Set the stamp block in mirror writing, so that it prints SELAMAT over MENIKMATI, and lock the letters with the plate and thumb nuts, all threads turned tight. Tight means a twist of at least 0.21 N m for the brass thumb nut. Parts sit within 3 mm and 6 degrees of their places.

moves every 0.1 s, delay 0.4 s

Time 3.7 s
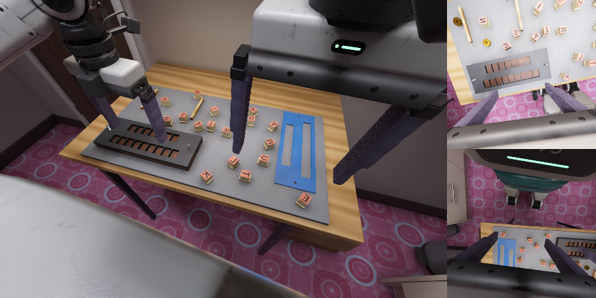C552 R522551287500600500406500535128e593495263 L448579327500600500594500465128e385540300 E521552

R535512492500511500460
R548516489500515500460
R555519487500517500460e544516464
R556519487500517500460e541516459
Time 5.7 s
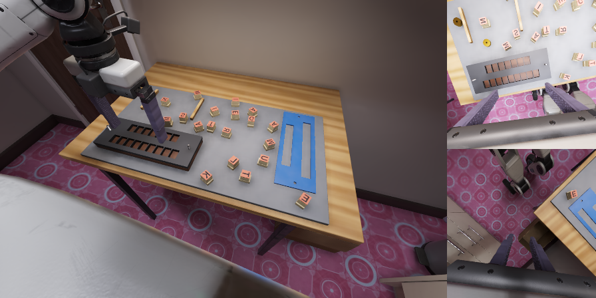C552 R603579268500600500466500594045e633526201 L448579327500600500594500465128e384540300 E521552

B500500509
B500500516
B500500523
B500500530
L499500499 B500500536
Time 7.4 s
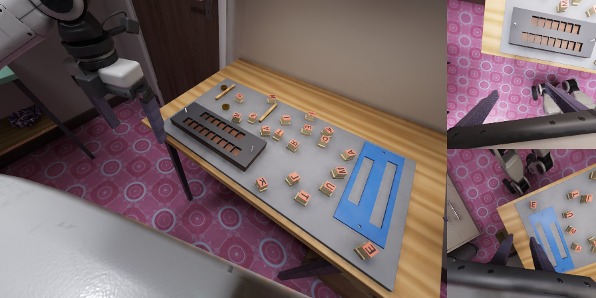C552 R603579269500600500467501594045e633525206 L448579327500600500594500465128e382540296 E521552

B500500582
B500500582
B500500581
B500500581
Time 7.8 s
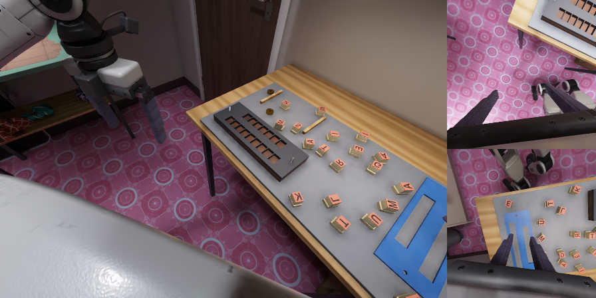C552 R603579269500600500467501594045e633525206 L448579327500600500594500465128e381540296 E521552

B500500580
B500500578
B500500575
B500500572
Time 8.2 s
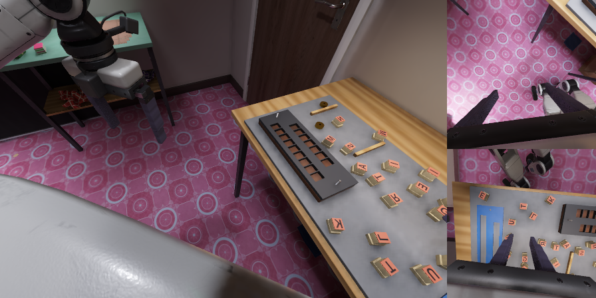C552 R603579269500600499467501594045e633525206 L448579327500600500594500465128e381540296 E521552

B500500569
R500500499 B500500565
B500500561
B500500556
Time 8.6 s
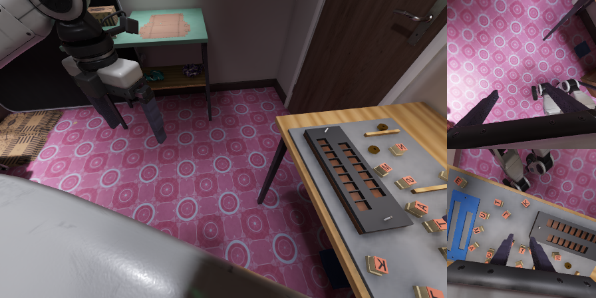C552 R603579269500600499467501594045e633525206 L448579327500600500594500465128e382540296 E521552

L501500500 B500500551
B500500546
B500500540
B500500534
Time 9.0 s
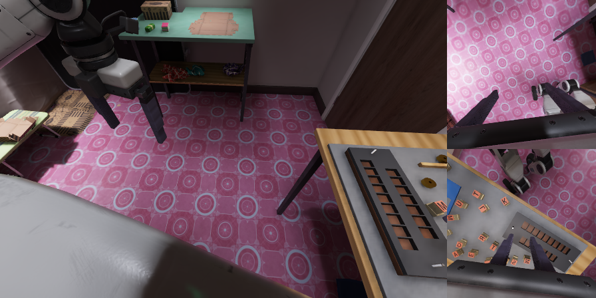C552 R603579269500600499467501594045e633525202 L448579327500600500594500465128e384540299 E521552

B500500528
B500500521
R501500499 B500500515
L501500500 B500500508
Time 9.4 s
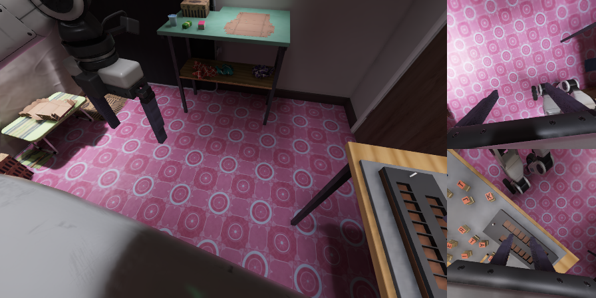C552 R603579269500600500467501594045e633525202 L448579327500600500594500465128e384540299 E521552

B501500503
B506500500
B514500499
B522500500
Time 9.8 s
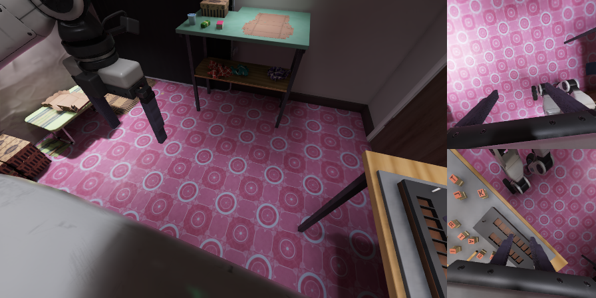C552 R603579268500600500467501594045e633526201 L448579327500600500594500465128e384540299 E521552

B530500500
B538500500
B544500500
B550500500
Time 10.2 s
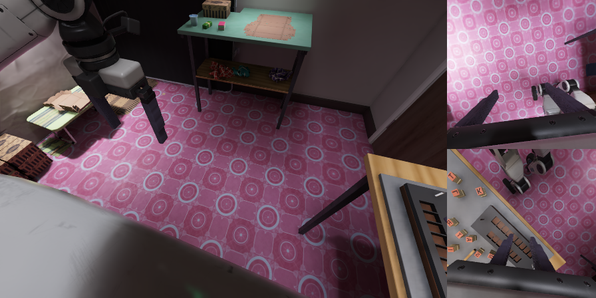C552 R603579269500600500467500594045e633526202 L449579327500600500594500465128e385540300 E521552

B555500500
B559500501
B563500501
B566500500
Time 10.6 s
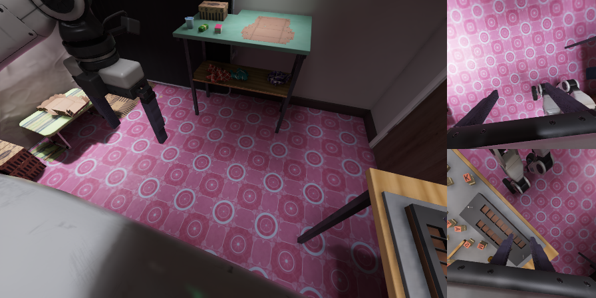C552 R603579269500600500467500594045e634526204 L448579327500600500594500465128e385540303 E521552

B568500500
B568500500
B568500500
L500500500 B567500500
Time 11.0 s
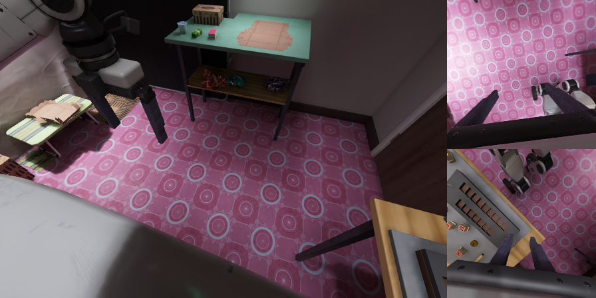C552 R603579269500600500467500594045e634526205 L448579327500600500594500465128e386540303 E521552

B565500500
B562500500
B558500500
B553500500
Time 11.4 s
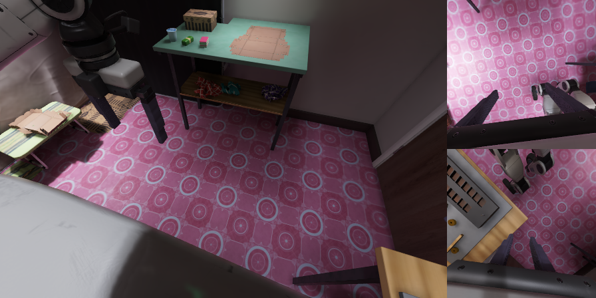C552 R603579269500600500467500594045e634526205 L448579327500600500594500465128e386540303 E521552

B548500500
B542500500
B535500500
B527500500
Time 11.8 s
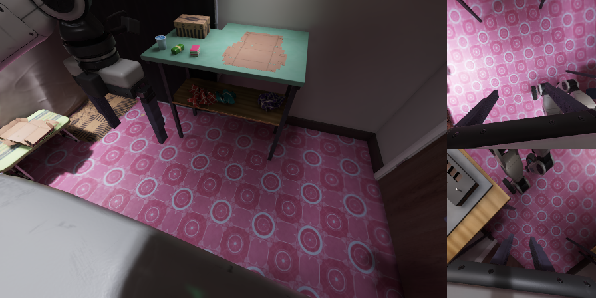C552 R603579268500600500467500594045e633526201 L448579327500600500594500465128e384540300 E521552

B520500500
B512500500
hold
B500500496
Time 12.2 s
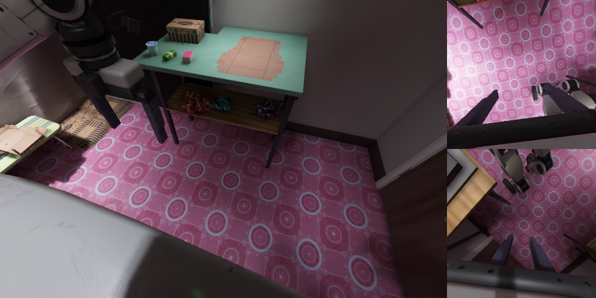C552 R603579268500600500467501594045e632525201 L448579327500600500594500465128e384540299 E521552

B499500490
B500500482
B500500475
R500500499 L501500500 B501500469
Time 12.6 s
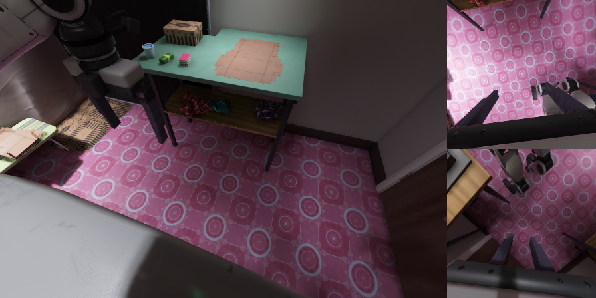C552 R603579268500600500467501594045e632526201 L448579327500600500594500465128e385540300 E521552

B501500463
B500500457
B500500451
R501500499 L500500500 B500500445
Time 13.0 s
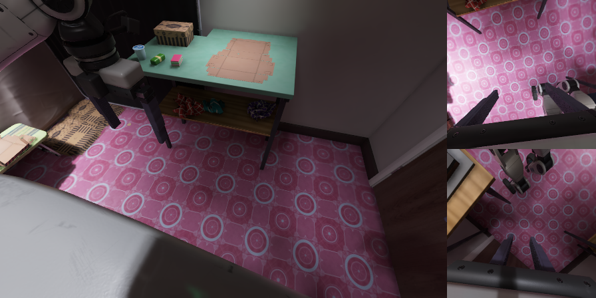C552 R603579268500600500467500594045e632526199 L448579327500600500594500465128e386540301 E521552

B500500440
L501500500500501500500 B500500436
B500500432
B500500428
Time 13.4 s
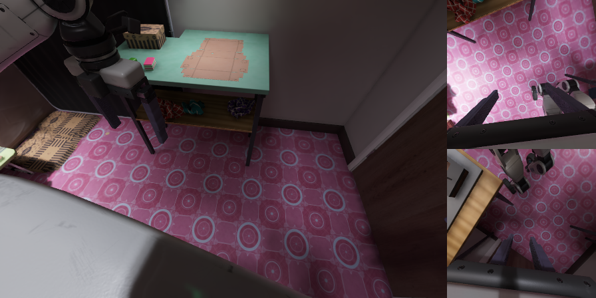C552 R603579268500600500467500594045e632526198 L449579327500600500594500465128e387540303 E521552

B500500425
B500500423
B500500421
B500500419
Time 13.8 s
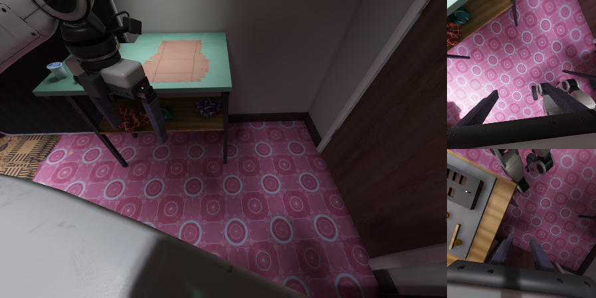C552 R603579268500600500467500594045e633526201 L449579327500600500593500464128e385541300 E521552

R500500499 B500500418
B500500418
B500500419
B500500420
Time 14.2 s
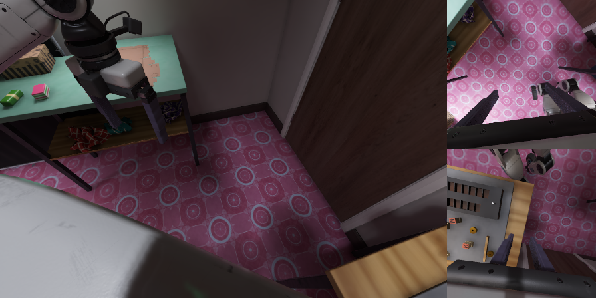C552 R603579268500600500467500594045e632526196 L449579327500600500593500464128e388541304 E521552

B500500421
B500500423
B500500426
B500500429
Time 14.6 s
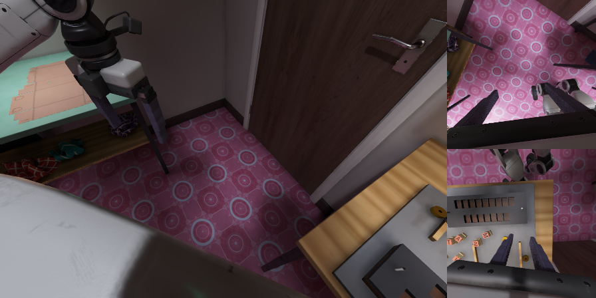C552 R603579268500600500467500594045e632526196 L449579327500600500593500464128e388541304 E521552

B500500433
B500500437
R500500501 B500500442
B500500447
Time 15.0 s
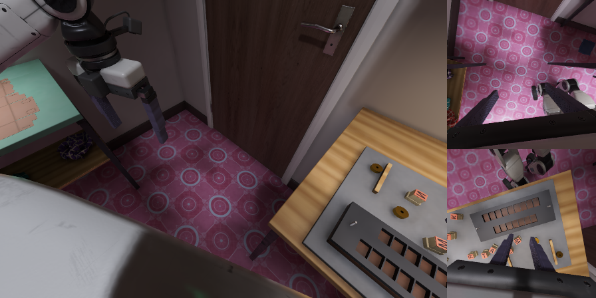C552 R603579268500600500467500594045e632526197 L449579327500600500593500464128e387541303 E521552

B500500453
L499500500 B500500459
R499500500 B500500465
B500500471
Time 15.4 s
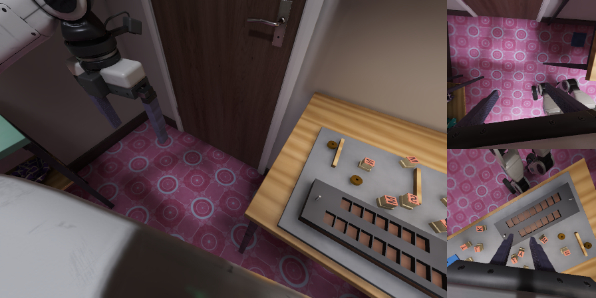C552 R603579268500600500467500594045e632526201 L449579327500600500593500464128e385541300 E521552

B500500477
B500500484
R500500501 L499500500500499500500 B500500491
hold
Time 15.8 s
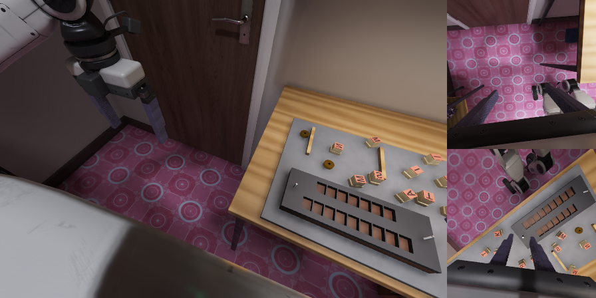C552 R603579268500600500467500594045e632526199 L449579327500600500593500464128e385541301 E521552

B501500500
B503500501
B505500500
B507500500
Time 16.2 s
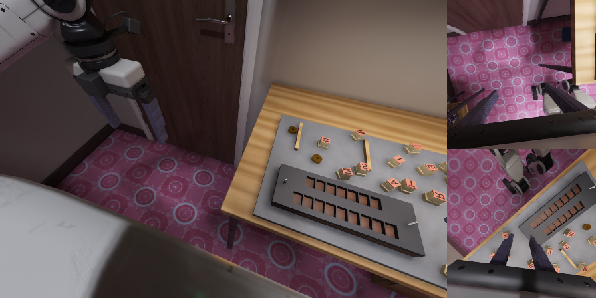C552 R603579268500600500467500594045e633526201 L448579327500600500594500465128e384540300 E521552

B508500500
B508500500
B509500500
B510500500
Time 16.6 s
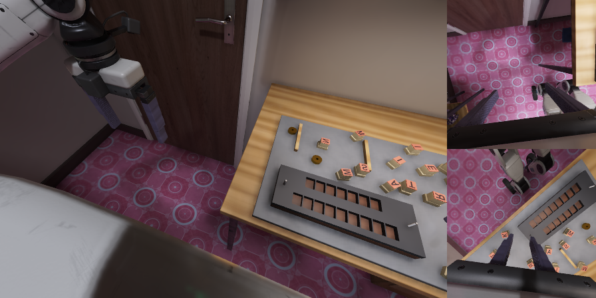C552 R603579268500600500467500594045e633526202 L448579327500600500594500465128e385540300 E521552

B510500500
B509500500
B509500500
B508500500
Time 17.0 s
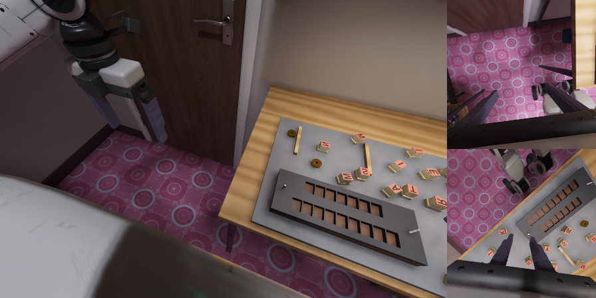C552 R603579268500600500467500594045e633526202 L448579327500600500594500465128e385540301 E521552

B506500500
B505500500
B504500500
hold
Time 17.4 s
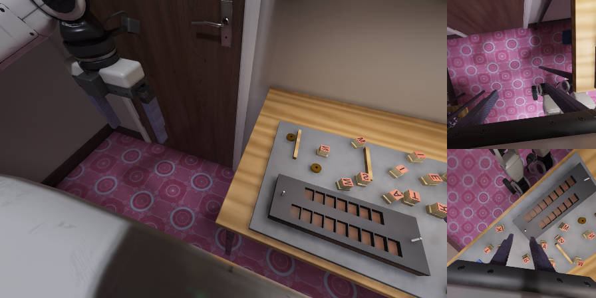C552 R603579268500600500467500594045e633526202 L448579327500600500594500465128e385540300 E521552

hold
hold
hold
hold
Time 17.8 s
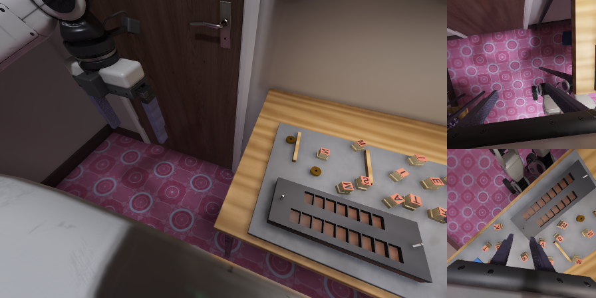C552 R603579268500600500467500594045e633526201 L448579327500600500594500465128e384540300 E521552

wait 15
E490498
E465493
E434487
E413483
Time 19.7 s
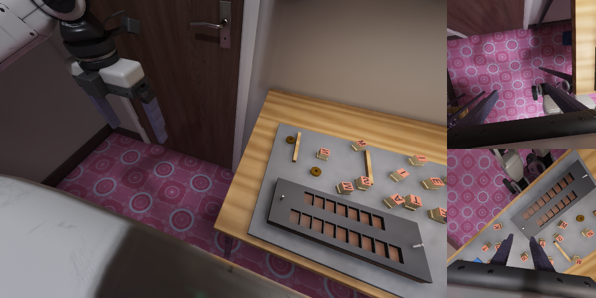C552 R603579268500600500467500594045e633526201 L448579327500600500594500465128e385540300 E521552

E412483
E433487
hold
hold
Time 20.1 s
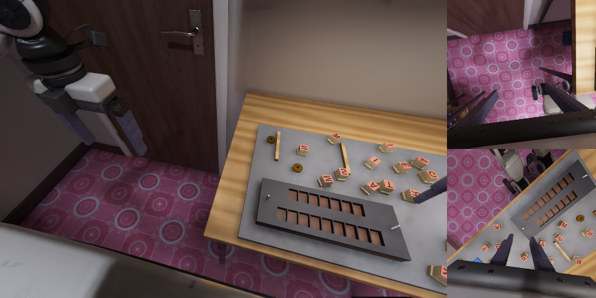C549 R592580290500600500446500584045e636526231 L428580312500600500599500487128e372541271 E508550

hold
hold
hold
hold
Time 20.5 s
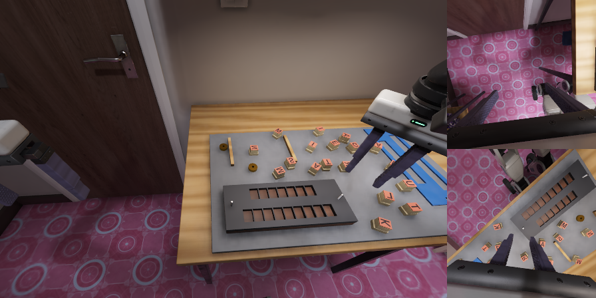C547 R576581308500600500429500570045e633527261 L412581293500600500600500510128e367542240 E495547

hold
E491500
E469500
E443500
E428500
E434500
hold
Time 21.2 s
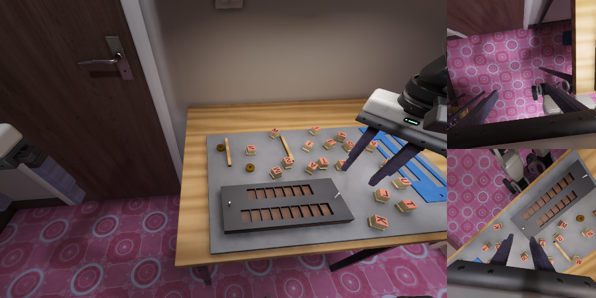C547 R574581310500600500427500568045e632527264 L410581291500600500599500512128e366542237 E493547

hold
hold
hold
hold
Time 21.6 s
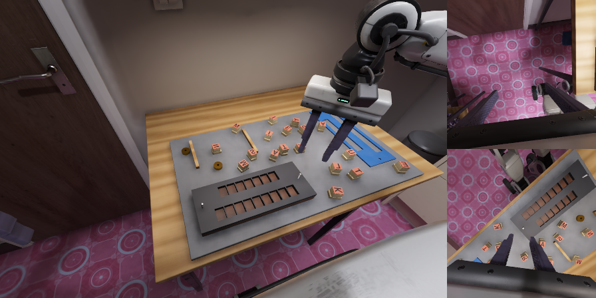C547 R552581326500600500412500548045e619527296 L398581266500600500593500537128e369542203 E479547

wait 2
R506504497500497500492
R513510494500494500500
R525518488500488500500
R535525483500483500500
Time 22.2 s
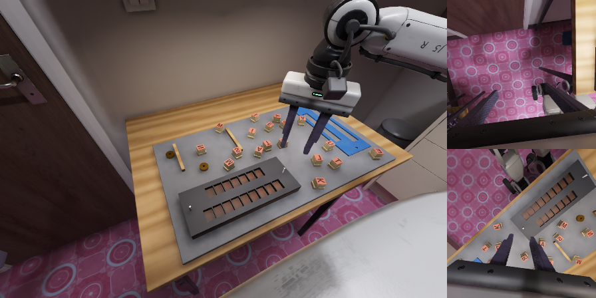C547 R546581329500600500409500542045e615527304 L396581259500600500590500543128e371542194 E475547

R537527482500482500500
R534524484500483500500
R525517488500488500500
R515511493500493500500
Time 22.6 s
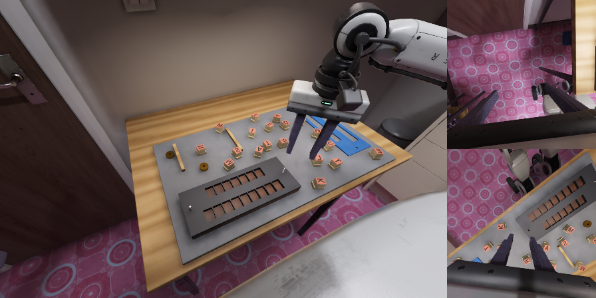C547 R552585326500600500405500532037e620530298 L396581259500600500590500543128e371542194 E475547

R507505497499496499500
hold
R500500500500500500500
hold
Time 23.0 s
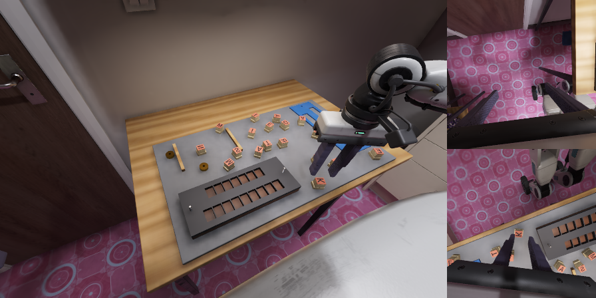C547 R567596319499600501400499507037e631536278 L396581259500600500590500543128e371542194 E475547

hold
R499507501
R499514501500499500500
R500516500
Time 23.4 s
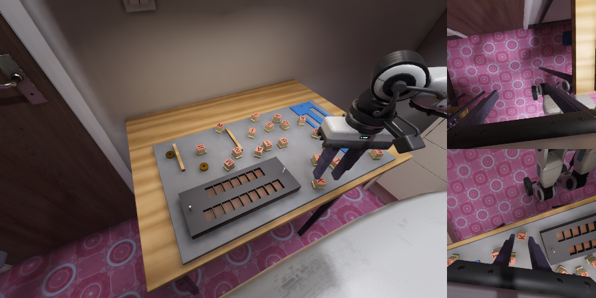C547 R568597319500600500400500505037e631536278 L396581259500600500590500543128e371542194 E475547

R500515500
R500513500
R500509500
R500504500
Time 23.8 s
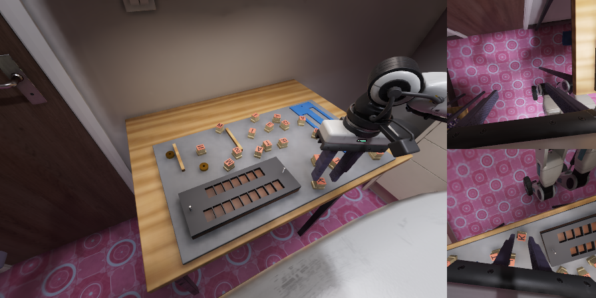C547 R568601319500600500400500504037e631535278 L396581259500600500590500543128e371542194 E475547

R500501500
hold
R500500500500500500463
hold
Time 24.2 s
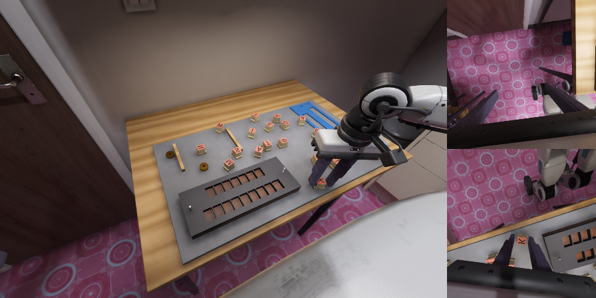C547 R568606319500600500400500504037e631535278 L396581259500600500590500543128e371542194 E475547

hold
hold
hold
hold
hold
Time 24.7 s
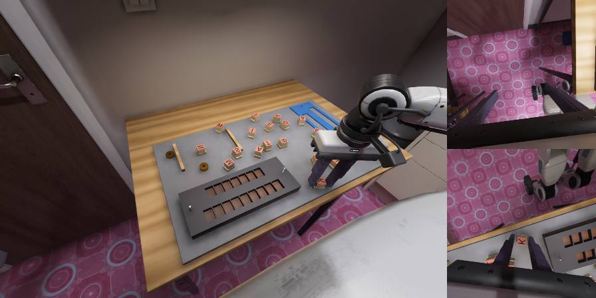C547 R568606319500600500400500504023e631535278 L396581259500600500590500543128e371542194 E475547

hold
R500486500
R499472500500501500500
R492470498499505500500
R483475496498510500500
R468485492497519501500
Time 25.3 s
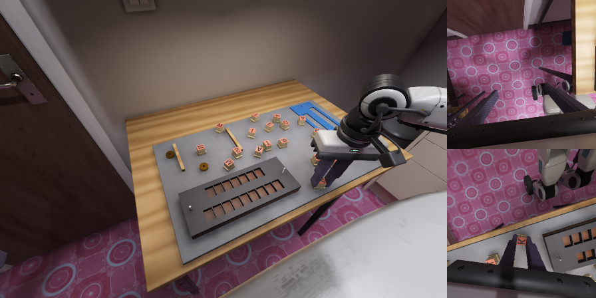C547 R568604319500600500400500504023e631535278 L396581259500600500590500543128e371542194 E475547

R454494489497527501500
R448499487496531501500
R447500487496532501500e468489544
R448500487495532501500e465486541
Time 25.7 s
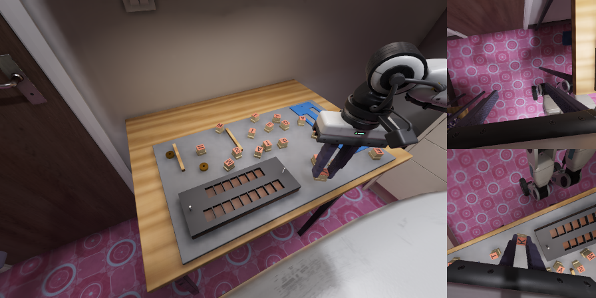C547 R560593317499600498402500521023e627534286 L396581259500600500590500543128e371542194 E475547

R448500488495532501500
R450501488495530500500
R454502489496527500500
R466502492497521500500
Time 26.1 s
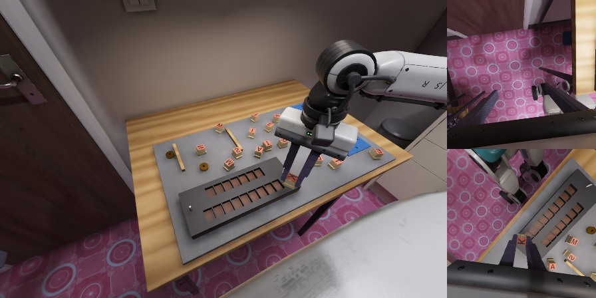C547 R537593311497600493423502564023e613529306 L396581259500600500590500543128e371542194 E475547

R480501495498513501500
R491500498499506501500
hold
hold
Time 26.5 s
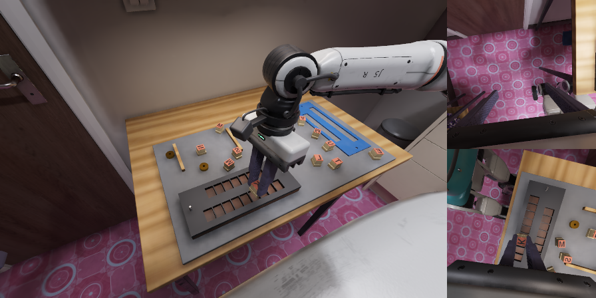C547 R518593306495599488454508588023e596526319 L396581259500600500590500543128e372542194 E475547

hold
R500506500
R499512500
R499513500
R499511500
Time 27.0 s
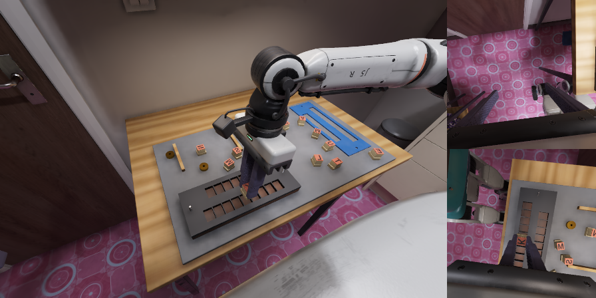C547 R515593306494599488458508591023e594526320 L396581259500600500590500543128e371542194 E475547

R500508500
R501505501e501497499
R501502502e502496499
R501501503e502500499
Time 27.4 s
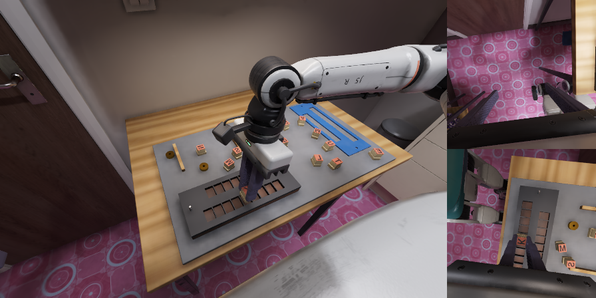C547 R515597306494599488458509590023e594528320 L396581259500600500590500543128e371542194 E475547

R501502503502500499500
R500503502505500498500
R500505501507500497500
R500506501507500496500
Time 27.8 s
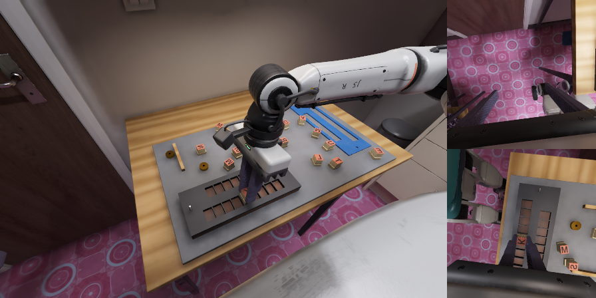C547 R515599306494599488458508590023e594527320 L396581259500600500590500543128e371542194 E475547

R499505500506500497500
R499503500505500498500
R499502500
hold
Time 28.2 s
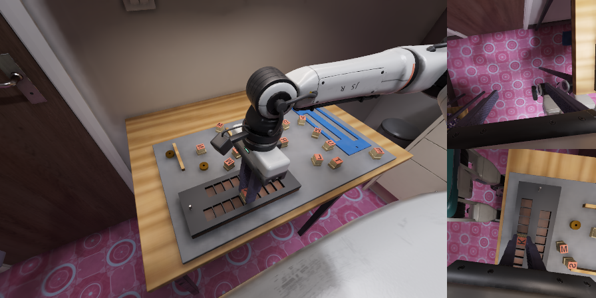C547 R515600306496600493458504591023e592527321 L396580259500600500590500543128e371542195 E475547

hold
R500500500
hold
hold
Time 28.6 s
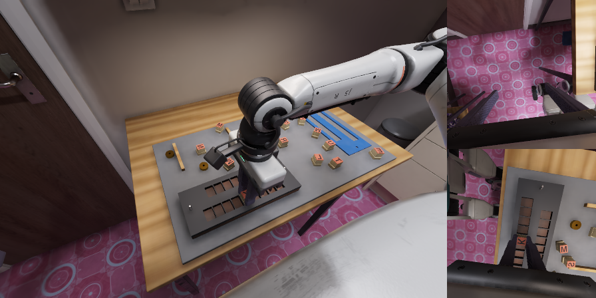C547 R515601306500600500458500591023e588526323 L396580259500600500590500543128e371542195 E475547

hold
R500500500500500500512
hold
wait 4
R500497500
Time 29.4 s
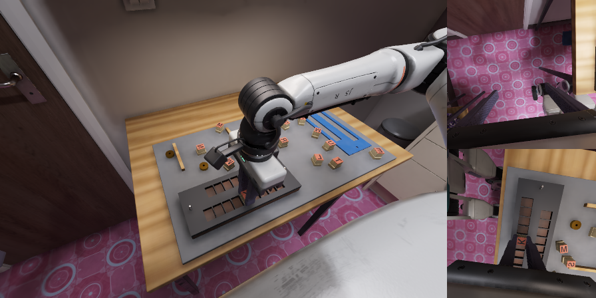C547 R515601306500600500458500591023e588526323 L396580259500600500590500543128e371542195 E475547

R500489500
R499484503
R499486509500500499503
R498492521500499499500
R497497538500497500500
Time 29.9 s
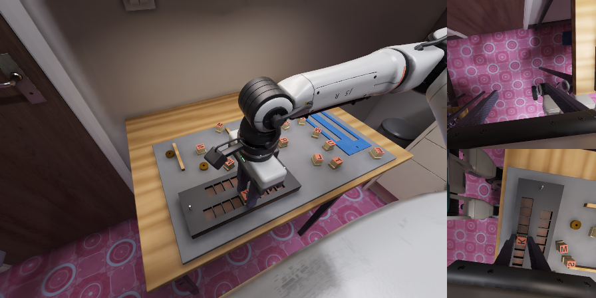C547 R515600306500600500458500591035e588525323 L396580259500600500590500543128e371542194 E475547

R497500550500496500500
R497501553500496500500
R496501552500497500500e493500503
R496502550501497500500e490499504
